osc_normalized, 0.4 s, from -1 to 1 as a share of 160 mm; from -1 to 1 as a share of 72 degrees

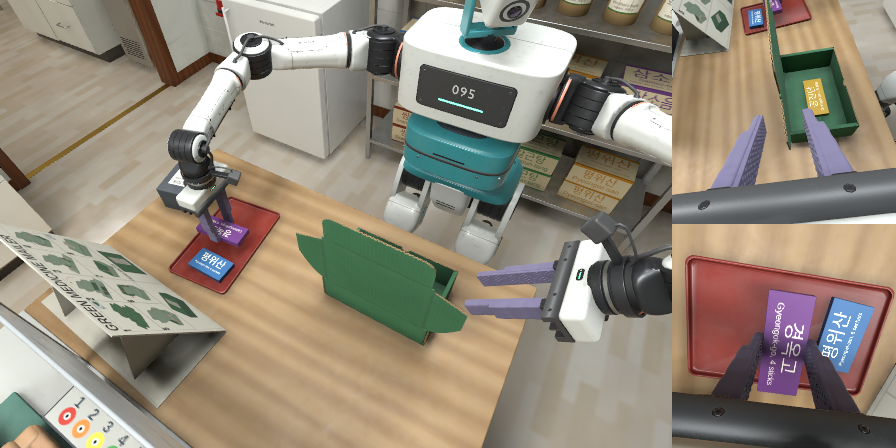R 545 -411 859, 0 0 -100, 99 12 0, 49. L 540 190 1076, 0 -70 -71, -100 0 0, 46. Base. Camera 904 176 1620, -52 -36 -77, -53 85 -4

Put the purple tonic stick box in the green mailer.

[-0.001, 0.001, 0.060, 0.000, 0.000, 0.000, 0.37, 0.000, 0.000, 0.000, 0.000, 0.000, 0.000, 0.29, 0.000, 0.000, 0.000]
